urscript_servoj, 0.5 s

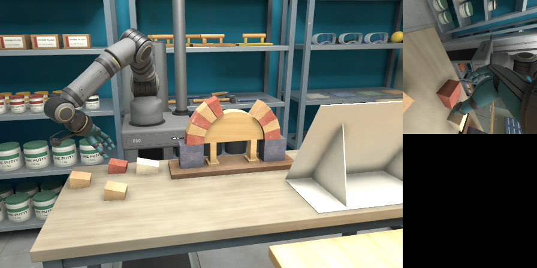R joints 0 49 -43 93 28 101 120, 342 -132 69, 5 54 -84, -100 10 0, 70, tips 12 -2 105, 17 81 105, 3 81 105. Torso joints 582. Base. Camera 1329 -3 423, -94 17 -30, 18 98 -1
servoj([-0.0059, 0.8635, -0.7512, 1.6206, 0.4923, 1.7580, 2.0954])
rq_move(34)
set_thumb([0.012, -0.002, 0.105])
set_index([0.017, 0.081, 0.105])
set_middle([0.003, 0.081, 0.105])
set_torso([0.582])
set_base([0.000, 0.000, 0.0000])

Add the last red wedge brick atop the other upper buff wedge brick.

servoj([-0.0085, 0.8682, -0.7482, 1.6253, 0.4951, 1.7512, 2.0985])
